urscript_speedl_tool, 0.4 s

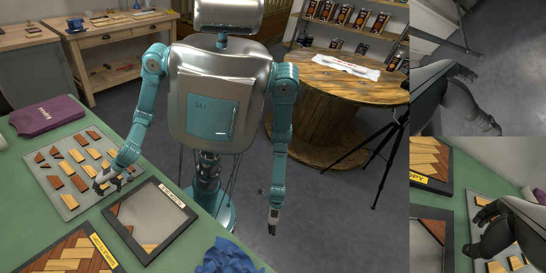R -338 815 553, 0 100 0, -98 0 -20, 47, tips 15 16 124, 23 78 126, 7 78 126. L 434 1105 602, 31 91 28, 20 -34 92, 96, tips 15 12 123, 21 -106 124, 4 -106 125. Base. Camera 1680, 4 66 75, 100 -7 0

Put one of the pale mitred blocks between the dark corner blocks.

speedl(in_tool([-0.277, 0.058, 0.000, -0.03, -0.01, -0.91]), a=5) # right
rq_move(127) # right
set_thumb([0.000, 0.000, 0.000]) # right
set_index([0.000, 0.000, 0.000]) # right
set_middle([0.000, 0.000, 0.000]) # right
speedl(in_tool([0.000, 0.000, 0.000, 0.00, 0.00, 0.00]), a=5) # left
rq_move(0) # left
set_thumb([0.000, 0.000, 0.000]) # left
set_index([0.000, 0.000, 0.000]) # left
set_middle([0.000, 0.000, 0.000]) # left
set_base([0.000, 0.000, 0.000])
